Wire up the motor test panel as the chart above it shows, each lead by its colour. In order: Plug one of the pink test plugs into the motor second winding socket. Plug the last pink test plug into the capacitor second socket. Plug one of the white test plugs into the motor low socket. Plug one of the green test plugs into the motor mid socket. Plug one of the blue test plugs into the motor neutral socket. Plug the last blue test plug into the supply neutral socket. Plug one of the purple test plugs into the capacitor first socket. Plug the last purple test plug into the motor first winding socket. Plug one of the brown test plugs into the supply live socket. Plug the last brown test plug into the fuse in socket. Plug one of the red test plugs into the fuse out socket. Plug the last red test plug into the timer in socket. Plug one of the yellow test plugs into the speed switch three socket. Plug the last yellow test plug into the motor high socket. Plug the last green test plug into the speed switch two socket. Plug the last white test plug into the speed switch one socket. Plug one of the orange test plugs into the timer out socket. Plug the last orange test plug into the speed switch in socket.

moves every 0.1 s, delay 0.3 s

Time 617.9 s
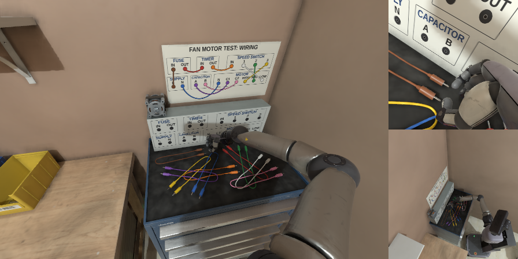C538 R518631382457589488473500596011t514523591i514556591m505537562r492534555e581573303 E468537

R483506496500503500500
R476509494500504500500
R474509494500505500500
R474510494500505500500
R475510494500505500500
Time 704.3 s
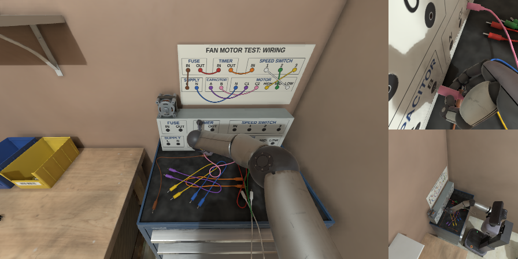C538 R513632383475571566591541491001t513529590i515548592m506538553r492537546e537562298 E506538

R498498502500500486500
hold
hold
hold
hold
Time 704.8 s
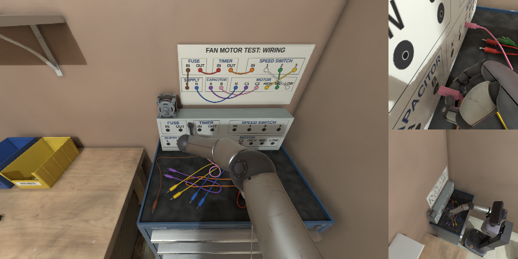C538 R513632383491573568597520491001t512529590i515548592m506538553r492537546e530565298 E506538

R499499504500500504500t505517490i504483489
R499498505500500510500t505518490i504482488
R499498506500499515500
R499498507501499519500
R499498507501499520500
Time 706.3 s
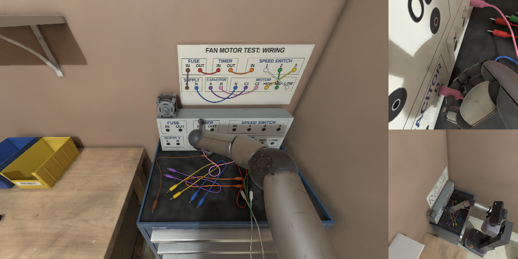C538 R513631385473569567589544491001t512530590i515548592m506538553r492537546e537564299 E506538

hold
hold
R498498506
hold
hold
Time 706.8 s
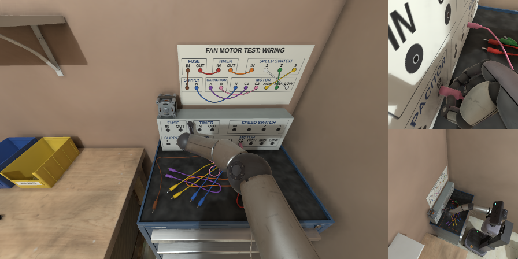C538 R513631385490573567597522490001t512530590i515548592m506538553r492537546e529568299 E506538

hold
R498498501t505516491i504483489r500499501
R498498496t504508496i502492494m500499504r500499504
R498496494t503498499i500502498m500500505r500498507
R498494493t502495501i499506499m500498507r500499506
R499490492t502494501i499505499m500500504r500499506
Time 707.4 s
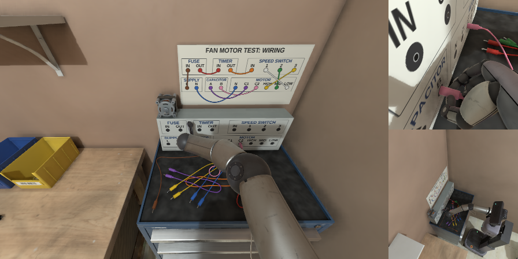C538 R513631385490573568597521491001t512530590i515548592m506538554r492536547e529567298 E506538

R500486489i500504500m500500505r500499506
R503483482498501499500t500498500i500502500
R507481471497502499500i500500501r500500501
R516485458495503498500i500499500r500500499
R525489448493505498500r500500498e525460486
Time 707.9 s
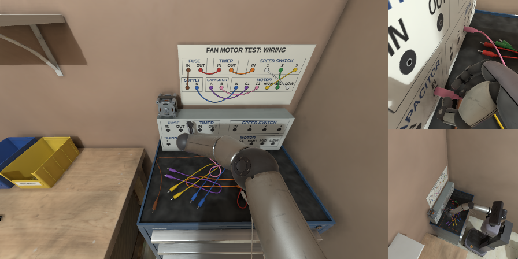C538 R513627381491573568597521491009t515524591i515555591m506537562r492534557e532561297 E506538

R534495443490507497500e528464485
R540499441490508497500e530468484
R543502441492508498500e533471483
R544504441494507499500
R543504440497505499500
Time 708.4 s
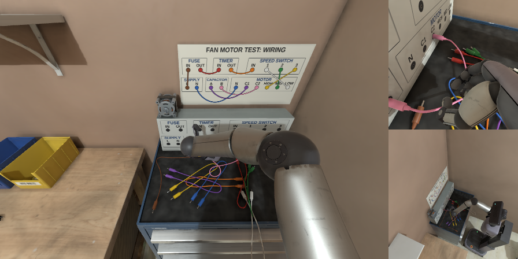C538 R523624361498579561597517482009t514524590i515554592m506537563r492534555e542545292 E506538

R541505439498504498500
R537505437497504496500
R534506436495504494500
R531508439493504492500
R529510445493503492500
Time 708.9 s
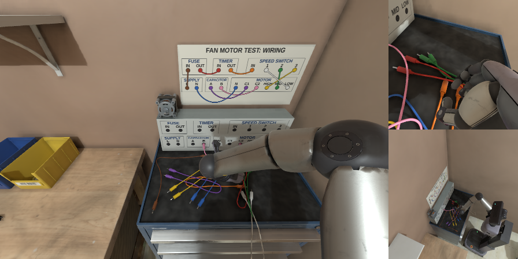C538 R541626336504582557596514475009t514524590i515554592m506537563r492534555e555535283 E506538

R524515462493503493500
R519517479495502495500
R512514492496502496500
R505508498498501498500
hold
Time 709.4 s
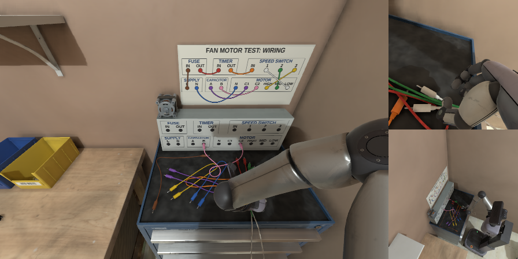C538 R553631316514586549595502470009t514524590i515554592m506537563r492534555e559533280 E506538

R499500499
hold
hold
R501501506t500505500i500495500
R503504511
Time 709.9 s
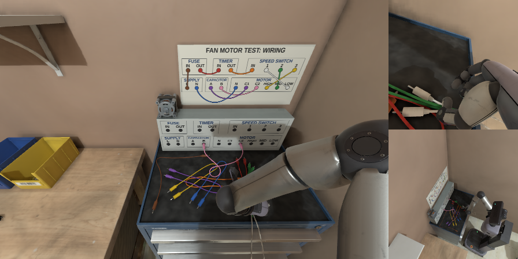C538 R554633315515587548595500469009t514524590i515554592m506537563r492534555e559534281 E506538

R504506516
R505507517i500498500
R505507517
R505506517t500497500
R505506517500499500500t501500499i501496499m500499499
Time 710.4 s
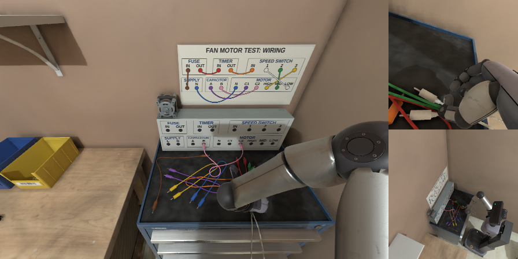C538 R556635320515587547595500469002t514529591i515550592m506537563r492534555e559536283 E506538

R505506517t500502500i500499500m500499500
R503508512t500503499i500497499m500500499
R501509506t500502500i500502500m499500500
R499509501
R499508500t500500501
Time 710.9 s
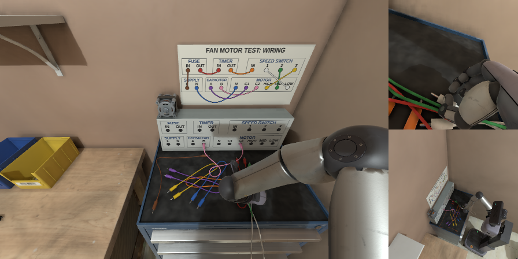C538 R558638327515587547595500470000t515530590i515547591m506536562r492534555e559540285 E506538

R500506499
R502503499
R505502498
R509502497i499499501
R511502497
